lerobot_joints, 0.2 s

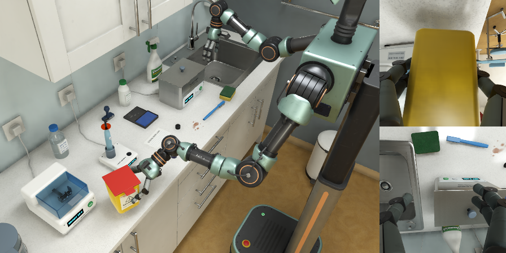R joints 54 -1 62 6 -115 -91, 652 -205 247, 2 10 -99, -8 99 10, 102, tips 0 -61 145, 12 58 147, -12 58 147. L joints 7 28 81 -30 -69 -12, 521 613 98, 30 81 -51, -94 35 0, 87, tips 0 54 146, 12 -50 147, -12 -51 147. Torso joints 889. Camera -75 1165 1142, 39 -63 -67, -84 -55 4
{"right_j1.pos": 54.5, "right_j2.pos": -0.8, "right_j3.pos": 62.4, "right_j4.pos": 5.9, "right_j5.pos": -115.5, "right_j6.pos": -91.3, "right_grip.pos": 81, "right_thumb_x.pos": 0.0, "right_thumb_y.pos": -60.8, "right_thumb_z.pos": 145.4, "right_index_x.pos": 11.5, "right_index_y.pos": 58.0, "right_index_z.pos": 146.5, "right_middle_x.pos": -11.5, "right_middle_y.pos": 58.0, "right_middle_z.pos": 146.5, "left_j1.pos": 6.8, "left_j2.pos": 27.8, "left_j3.pos": 81.3, "left_j4.pos": -29.9, "left_j5.pos": -68.5, "left_j6.pos": -12.3, "left_grip.pos": 69, "left_thumb_x.pos": 0.0, "left_thumb_y.pos": 53.6, "left_thumb_z.pos": 145.9, "left_index_x.pos": 11.5, "left_index_y.pos": -50.4, "left_index_z.pos": 146.8, "left_middle_x.pos": -11.5, "left_middle_y.pos": -51.4, "left_middle_z.pos": 146.7, "t1.pos": 889.0}

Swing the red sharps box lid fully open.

{"right_j1.pos": 52.3, "right_j2.pos": -1.0, "right_j3.pos": 65.3, "right_j4.pos": 11.7, "right_j5.pos": -115.1, "right_j6.pos": -92.6, "right_grip.pos": 69, "right_thumb_x.pos": 0.0, "right_thumb_y.pos": -54.8, "right_thumb_z.pos": 145.4, "right_index_x.pos": 11.5, "right_index_y.pos": 46.0, "right_index_z.pos": 146.5, "right_middle_x.pos": -11.5, "right_middle_y.pos": 46.0, "right_middle_z.pos": 146.5, "left_j1.pos": -1.3, "left_j2.pos": 26.2, "left_j3.pos": 95.2, "left_j4.pos": -29.9, "left_j5.pos": -69.4, "left_j6.pos": -17.0, "left_grip.pos": 57, "left_thumb_x.pos": 0.0, "left_thumb_y.pos": 26.9, "left_thumb_z.pos": 144.2, "left_index_x.pos": 11.5, "left_index_y.pos": -24.9, "left_index_z.pos": 144.8, "left_middle_x.pos": -11.5, "left_middle_y.pos": -25.6, "left_middle_z.pos": 144.7, "t1.pos": 889.1}
